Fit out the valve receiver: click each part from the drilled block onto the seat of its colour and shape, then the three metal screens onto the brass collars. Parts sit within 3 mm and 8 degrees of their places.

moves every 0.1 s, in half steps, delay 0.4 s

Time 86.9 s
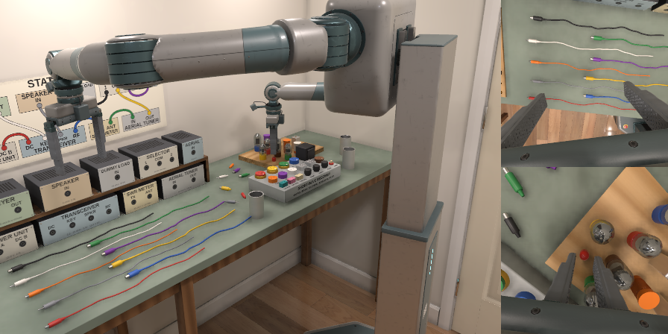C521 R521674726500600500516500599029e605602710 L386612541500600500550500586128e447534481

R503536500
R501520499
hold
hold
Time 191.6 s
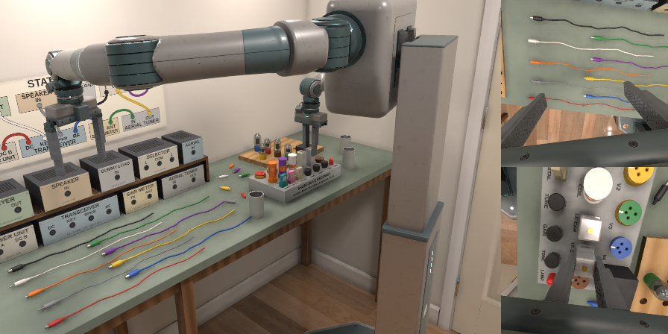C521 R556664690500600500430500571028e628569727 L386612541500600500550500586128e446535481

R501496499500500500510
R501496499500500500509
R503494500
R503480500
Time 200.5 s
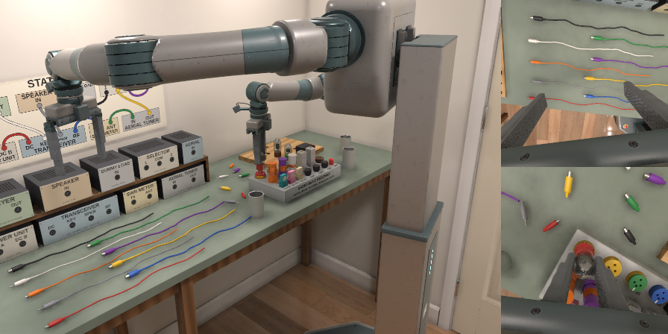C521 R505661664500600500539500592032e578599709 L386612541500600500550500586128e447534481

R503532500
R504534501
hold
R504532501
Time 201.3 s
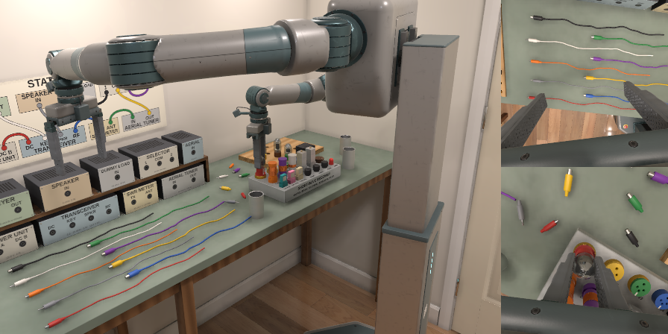C521 R505664664500600500539500592031e578600708 L386611540500600500550500586128e446535481

R504496501
hold
hold
hold
hold
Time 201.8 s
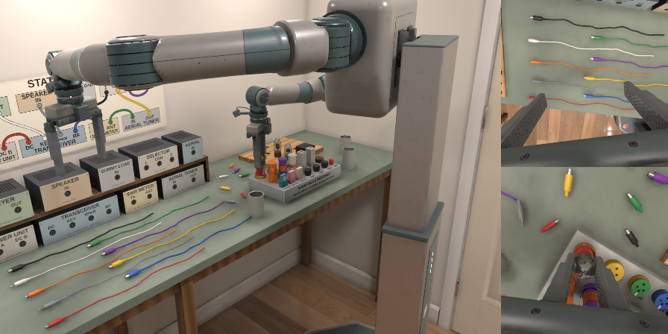C521 R505664664500600500539500592032e578600708 L386612541500600500550500586128e446535481

R503496500
R503496500500502500510
R503496500500502500509
hold
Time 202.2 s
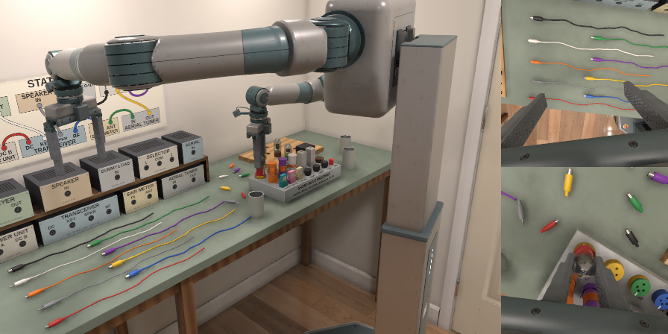C521 R505664664500600500539500592032e578600708 L386612541500600500550500586128e447534481

hold
R503496500
R503482500
R503460500
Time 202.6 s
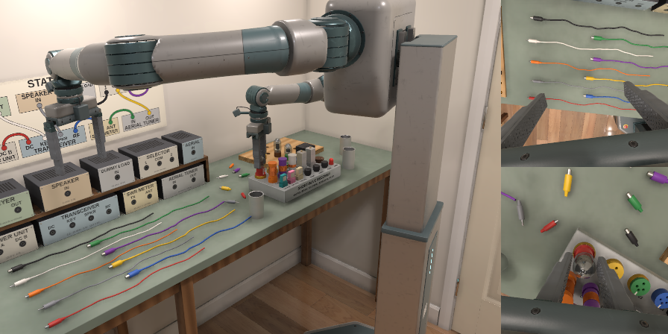C521 R505664664500600500539500592041e578600708 L386611541500600500550500586128e447534481

R503434503
R503414508500496500500
R504416533500478500500
R505428564500454500500
R509454593500426500500
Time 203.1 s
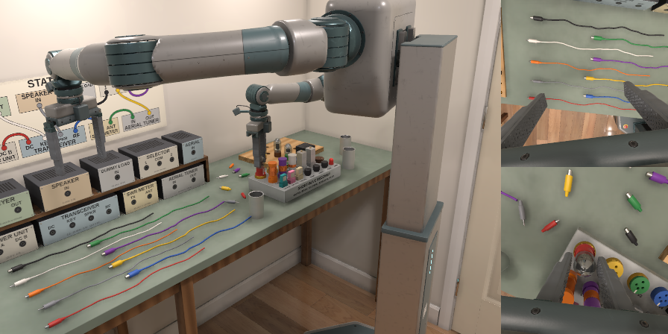C521 R505661663500600500539500592041e577598709 L386612541500600500550500586128e447534481

R511476612500404500500
R511496617500390500500
R509506613500382500500
R508510609500380500500
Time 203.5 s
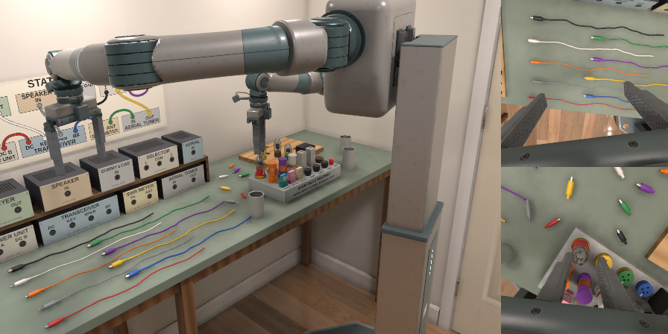C521 R505648669500600500526500596041e578590715 L386612541500600500550500586128e447534481

R508512603500378500503e528446531
R508512600500378500500
R506512599501378501500
R508512600501378501500
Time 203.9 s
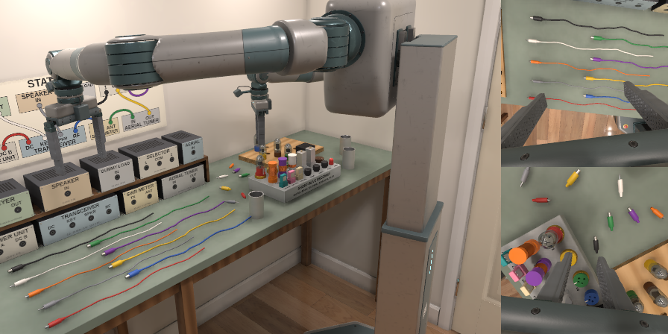C521 R507648687500600500469500595041e585581722 L386611541500600500550500586128e447534481

R509514602501378501500
R508516606500378500500
R509518610500380500500
R509526613500388500500
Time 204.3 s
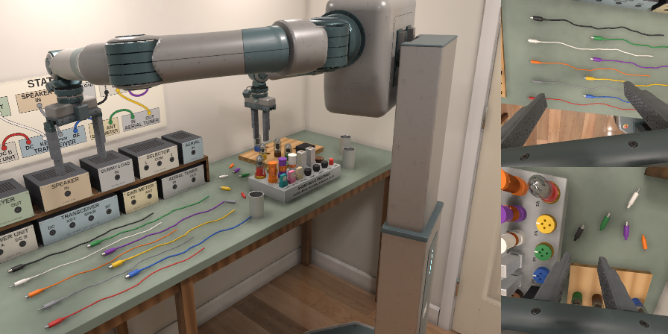C521 R507650702500600500418500557044e589573726 L386611541500600500550500586128e447534481

R508532606501400501500
R506540585501426501500
R506544559501450501500
R504532533
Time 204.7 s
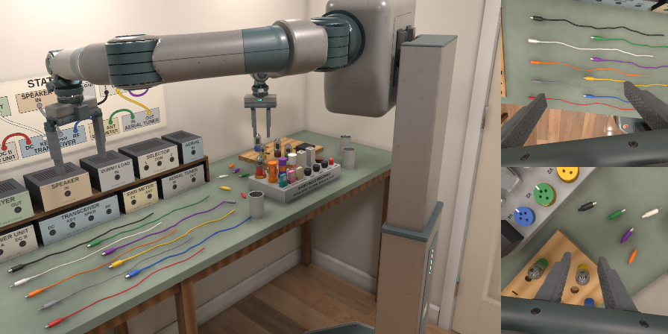C521 R508653719501600500400501496044e592569728 L386611541500600500550500586128e447534481

R503518514
hold
hold
hold
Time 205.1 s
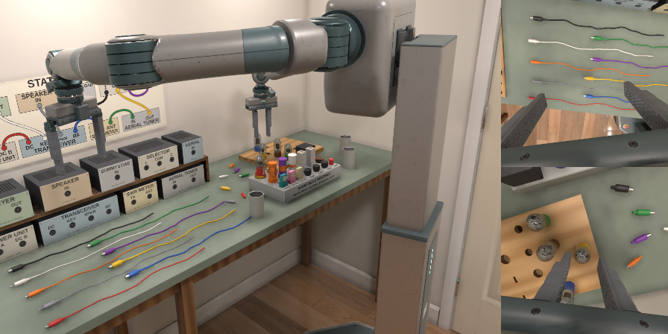C521 R509659732501600500409500458044e591570728 L386611541500600500550500586128e447534481

hold
hold
hold
hold
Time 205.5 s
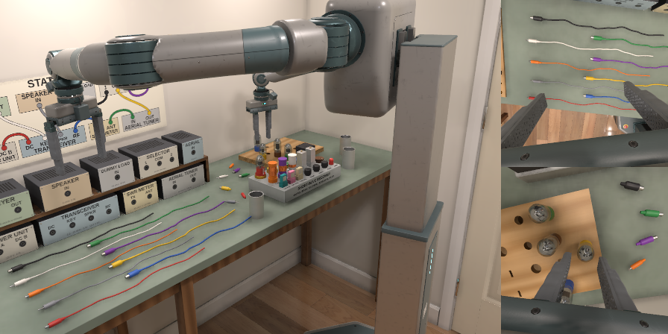C521 R509660733500600500411500455044e591570728 L386611541500600500550500586128e447534481

R501498499
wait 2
R501480499
R501466499500504500500
R501470499500532500500
R503492497500564500500
R503514497500594500500e491514494
R503526497500610500500e491520492
R501528499500618500500e490522490
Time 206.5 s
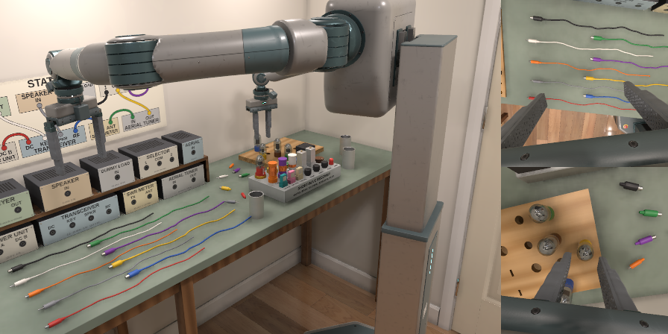C521 R509659733500600500411500455044e592570728 L386611541500600500550500586128e447534481

R501530499500622500500
R501530499500624500500
R501530499501626501500
R501530499501626501500
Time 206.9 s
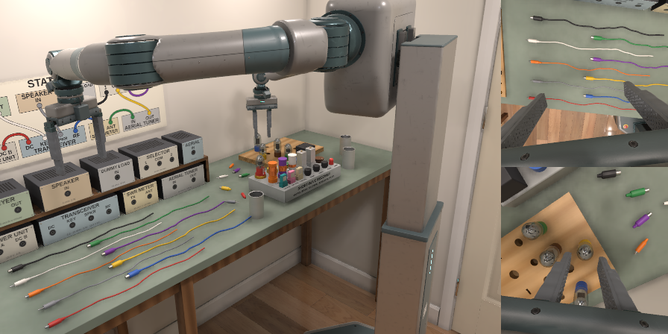C521 R509659732500600500400500502044e592571727 L386611541500600500550500586128e447534481

R501532499501624501500
R501538499500620500500
R501544499500608500500e486532483
R503550500500578500500
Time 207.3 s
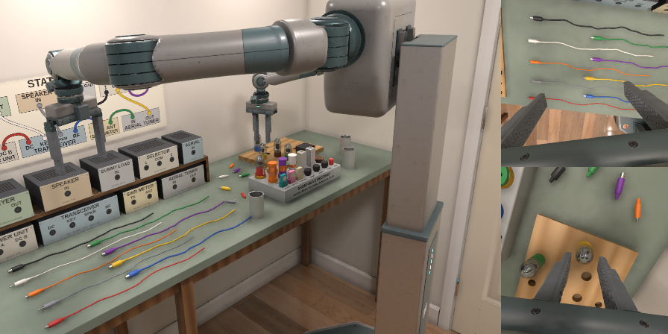C521 R509664732500600500423500564044e591576725 L386611541500600500550500586128e447534481

R503550500
R504538499
hold
hold
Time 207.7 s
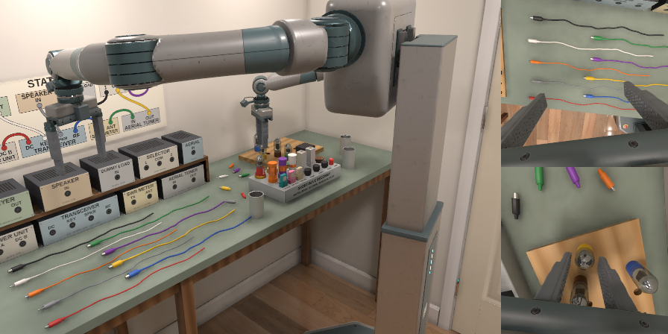C521 R508670732500600500475500597044e591581723 L386611541500600500550500586128e447534481

hold
hold
R501498499500500500460
R501498499500500500460
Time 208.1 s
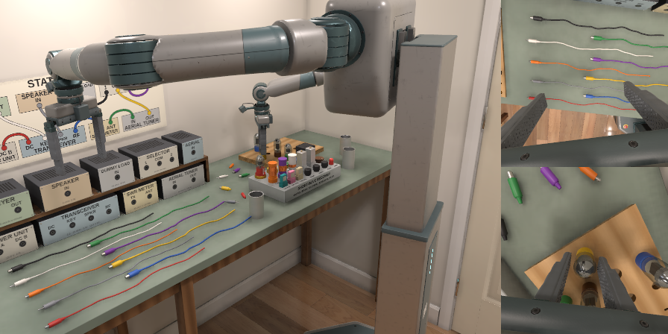C521 R509676732500600500487500599044e590583722 L386612541500600500550500586128e447534481

R503498500500500500461
hold
R503496500
R501482499
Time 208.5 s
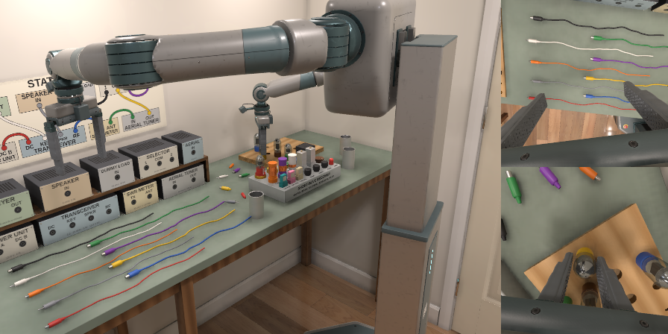C521 R509676732500600500488500599032e590583722 L386611541500600500550500586128e447534481

R501462496500502500500
R496436484500508500500
R493416468500520500500
R484410434500546500500
R478414403500572500500
R472432380500594500500
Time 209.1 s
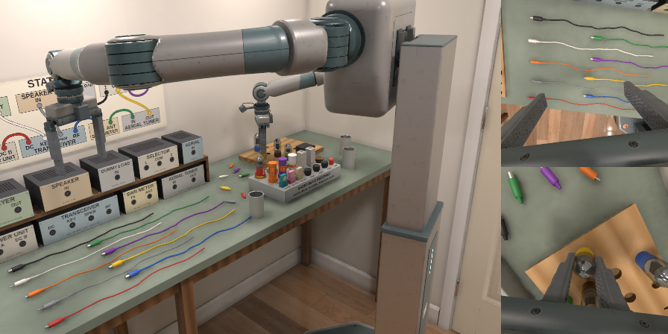C521 R509674732500600500488500599032e591582723 L386612541500600500550500586128e447534481

R470448369500608500500e459524482
R468464362497614500500
R468476362497614500500
R468484367497604500500
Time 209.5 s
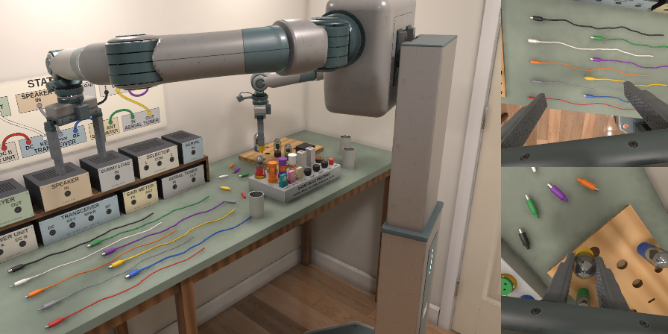C521 R506661722500600501513499599032e590580723 L386611541500600500550500586128e447534481

R472490380500588500500
R478494400500566500500
R484498422500546500500
R490498451499528501500
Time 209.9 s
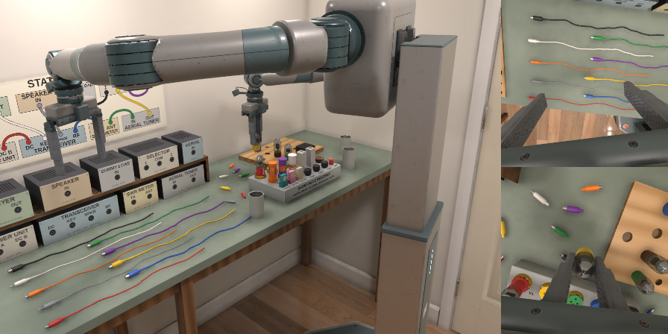C521 R501655701500600500567500575032e583586719 L386612541500600500550500586128e447535481

hold
hold
hold
hold
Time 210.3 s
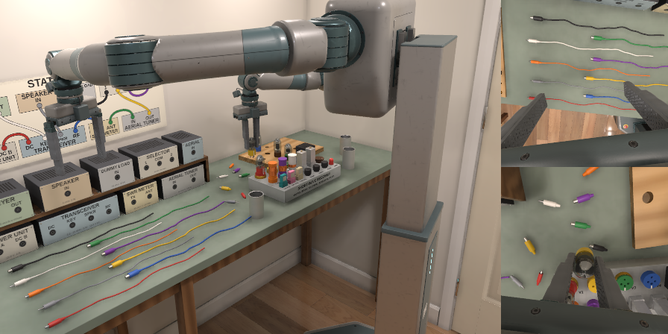C521 R497654685500600500588500547032e577592713 L386612541500600500550500586128e447535481

hold
R513484496500496500500
R527474490500492500500
R552476481500482500500
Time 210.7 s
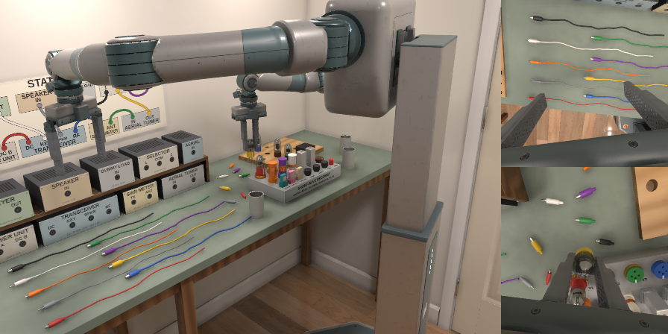C521 R496654683500600500590500543032e576593713 L386612541500600500550500586128e447535481

R576488471500470500500
R596508465500462500500
R599520463500458500500e562496517
R585532468499466499500
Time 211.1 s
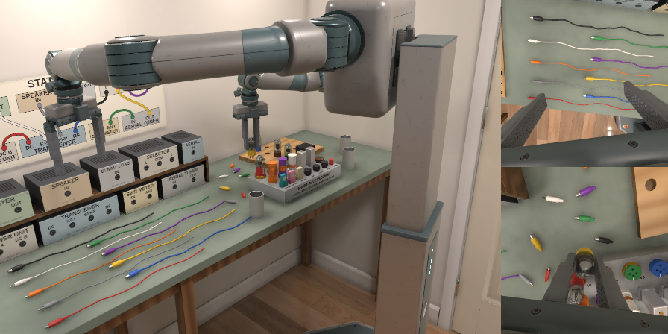C521 R499652682500600500589500546032e578592714 L386612541500600500550500586128e447535481

R563536476499474499500
R537528486
hold
R508506497
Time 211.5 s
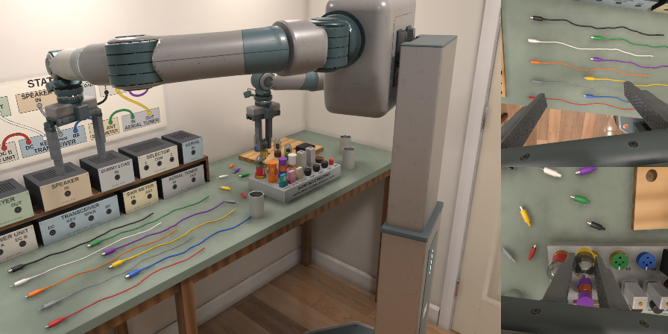C521 R513654677499600500577500563032e588592717 L386611541500600500550500586128e447535481

hold
hold
R503498500
R503500500
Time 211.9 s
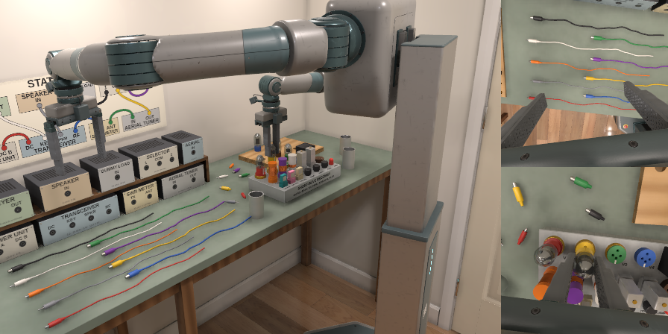C521 R517658675500600500573500568032e592592717 L386612541500600500550500586128e447535481

R503508500
R503518500500498500500
R503522500
R503524500
R503522500
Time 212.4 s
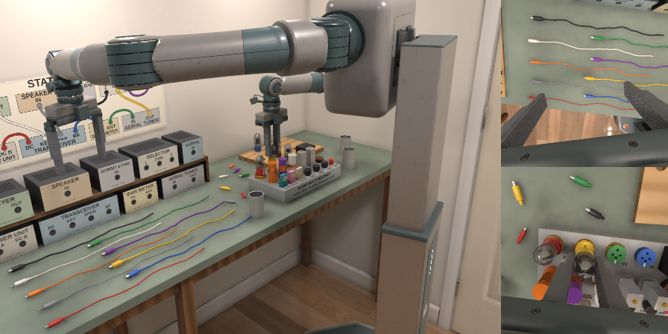C521 R517658675500600500573500568032e592593717 L386612541500600500550500586128e447535481

R503524500
R503526500
R503528500500500500500
R503528500
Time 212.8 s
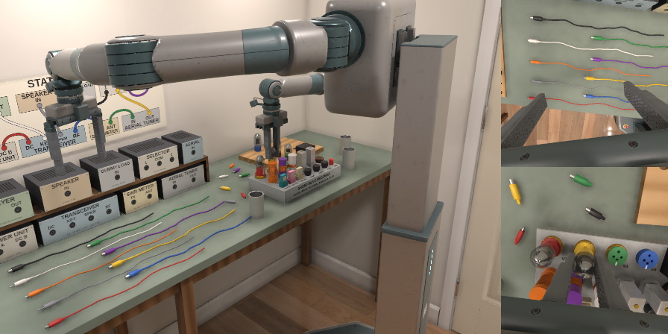C521 R518661675500600500573500569032e592594716 L386612541500600500550500586128e447535481

R503532500
R503534500
hold
hold
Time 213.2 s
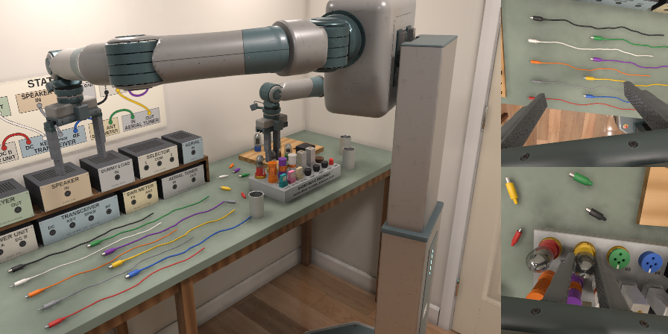C521 R517664675500600500573500569032e593595715 L386611541500600500550500586128e447534481

hold
R504514499
R504500499
R504496499
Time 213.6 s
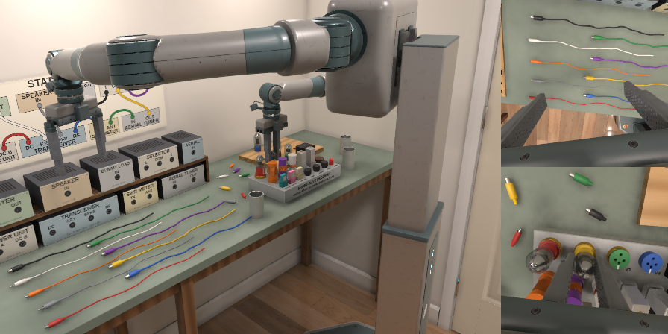C521 R517664675500600500573500569032e592595715 L386611540500600500550500586128e446535481

hold
hold
hold
hold
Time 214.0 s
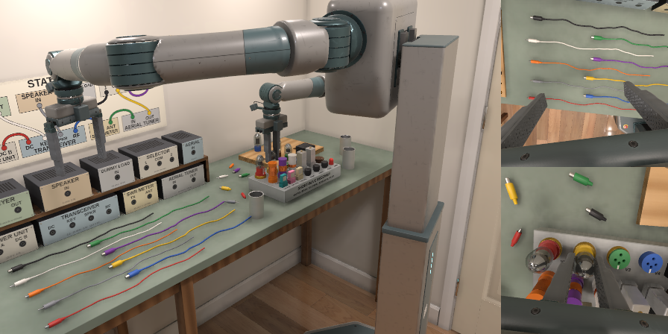C521 R517664675500600500573500569032e593595715 L386612541500600500550500586128e446535481

hold
R503498500
hold
hold
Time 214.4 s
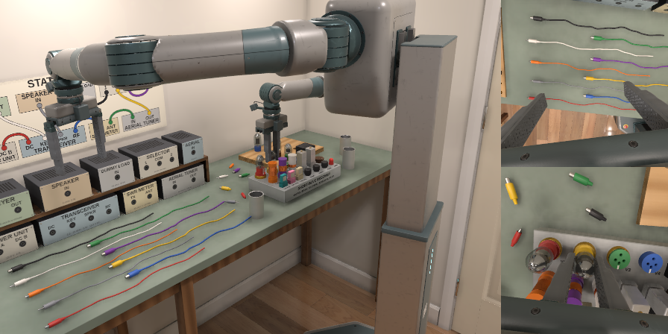C521 R517664675500600500573500569032e593595715 L386611541500600500550500586128e447535481

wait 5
R503498500500500500510
R503498500500500500509
hold
R503486500
R501468499
R503440500
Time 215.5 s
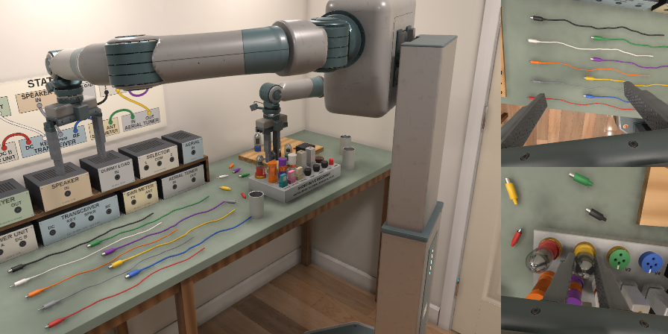C521 R517664675500600500573500569041e593595715 L386612541500600500550500586128e447534481

R503416503
R510410524500482500500
R520422551500456500500
R532448579500424500500
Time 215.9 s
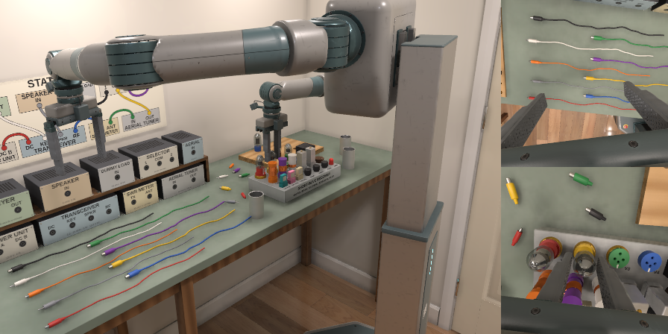C521 R517662675500600500573500569041e592594716 L386612541500600500550500586128e447535481

R539472595500400500500
R539492600500386500500
R536504597500380500503
R534510593500378500500
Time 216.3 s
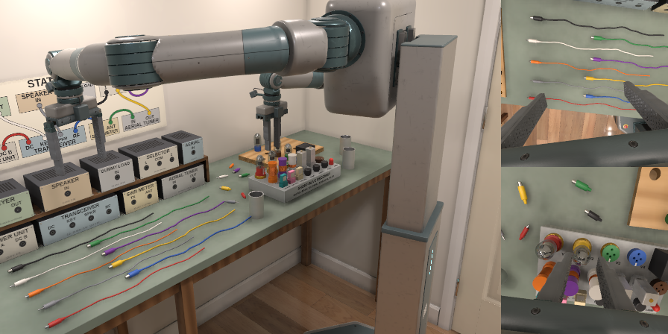C521 R519649679500600500564500577041e595586721 L386612541500600500550500586128e447535481

R533514589501376499500
R533514586501374499500
R533514586500374500500
R534516590500374500500
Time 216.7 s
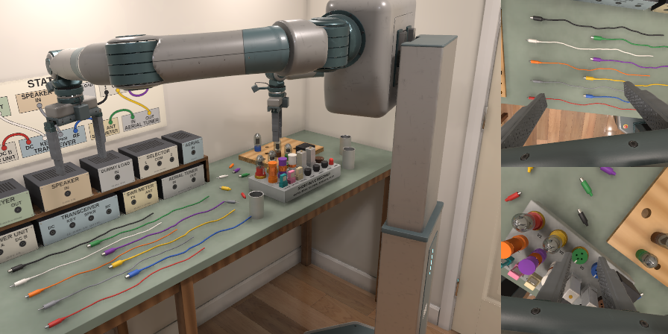C521 R524648694500600500509500600044e605576727 L386611541500600500550500586128e447535481

R536516595501376501500
R537524596501378501500e531466508
R536532597501384501500
R532542585500404500500
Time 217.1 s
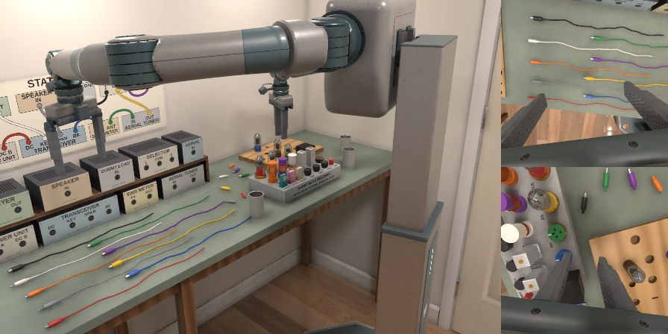C521 R529650708501600499445501584044e612570729 L386612541500600500550500586128e447535481

R524546563500432500500
R517540539501460501500
R510526521501480501500
hold
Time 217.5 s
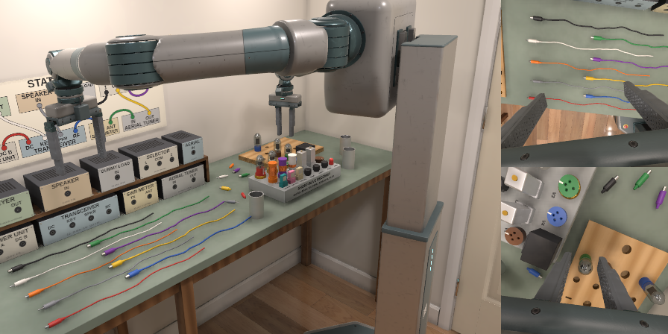C521 R534654721500600500409500541044e616565730 L386611541500600500550500586128e447535481

hold
hold
R503498497
hold
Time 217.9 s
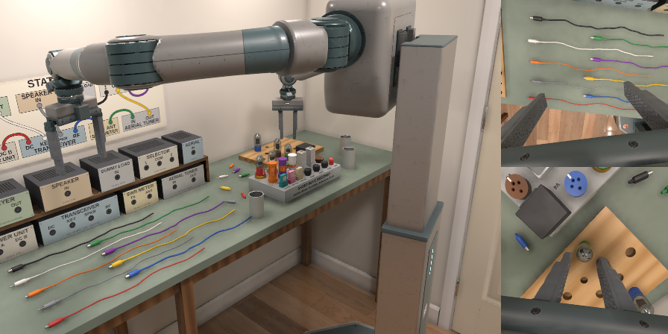C521 R536660730500600500401500512044e618565730 L386611541500600500550500586128e447535481

R501510499
R500528497
R500552497
R500570497
R500574497
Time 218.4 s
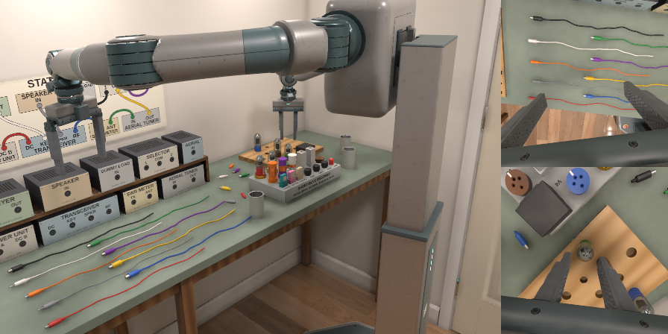C521 R537661730500600500401500511044e618566729 L386611541500600500550500586128e447535481

R500568497
R501548499
hold
hold
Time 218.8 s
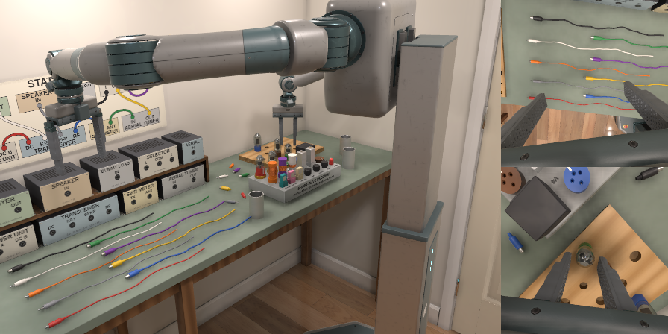C521 R536670729500600500401500511044e616570728 L386611541500600500550500586128e447535481

hold
hold
R501500499500500500460
R501498499500500500460
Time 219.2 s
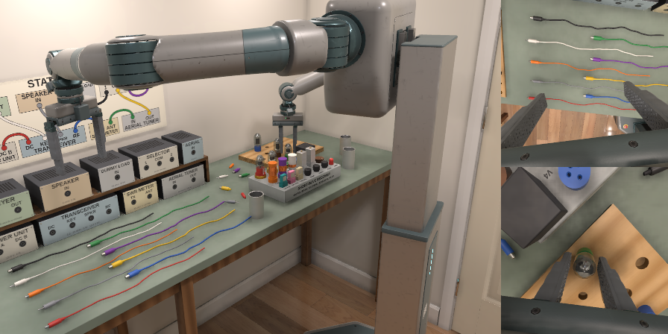C521 R536676729500600500401500511044e614573727 L386611541500600500550500586128e447535481

R501498499500500500460
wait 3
R501498499500500500490
R501488499500500500490
R501470499500500500490
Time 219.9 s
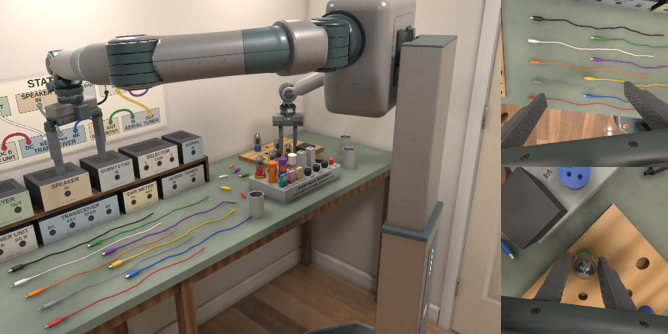C521 R536676729500600500401500511032e614573727 L386611541500600500550500586128e447535481

R500444492500510500500
R498420482500528500500
R496412462500554500500
R493414442500580500500
R490432428500600500500e494492503
